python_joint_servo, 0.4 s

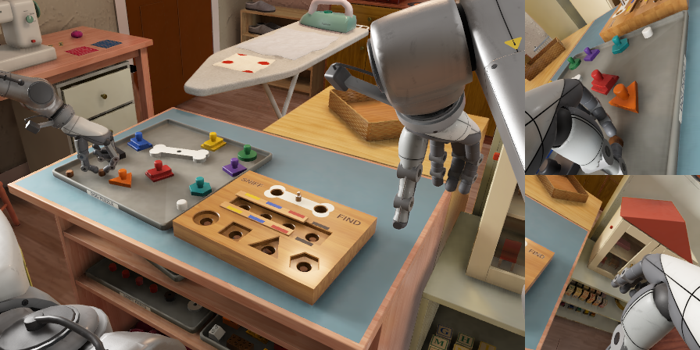R joints 90 92 -54 108 -87 85 -140, 529 -321 292, 0 0 -100, 100 0 0, 104, tips 9 -10 133, 25 112 135, 7 113 135, -11 113 131. L joints 39 113 -57 122 124 -28 -33, 476 484 18, 4 -4 -100, -78 62 -5, 3, tips 17 -36 122, 19 -64 124, 7 -47 80, -11 -43 71. Torso joints 543. Camera 33 -536 611, 61 61 -50, 71 -70 1
right.servo_j([1.568, 1.605, -0.937, 1.881, -1.527, 1.484, -2.445])
right.gripper.move(0.104)
right.move_thumb(0.009, -0.010, 0.133)
right.move_index(0.025, 0.112, 0.135)
right.move_middle(0.007, 0.113, 0.135)
right.move_ring(-0.011, 0.113, 0.131)
left.servo_j([0.685, 1.981, -1.001, 2.136, 2.160, -0.482, -0.571])
left.gripper.move(0.003)
left.move_thumb(0.017, -0.036, 0.122)
left.move_index(0.019, -0.064, 0.124)
left.move_middle(0.007, -0.047, 0.080)
left.move_ring(-0.011, -0.043, 0.071)
torso.move(0.543)

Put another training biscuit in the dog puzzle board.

left.servo_j([0.688, 1.984, -0.998, 2.136, 2.165, -0.487, -0.572])
left.gripper.move(0.000)
left.move_thumb(0.017, -0.039, 0.121)
left.move_index(0.019, -0.061, 0.122)
left.move_middle(0.007, -0.047, 0.075)
left.move_ring(-0.011, -0.044, 0.066)
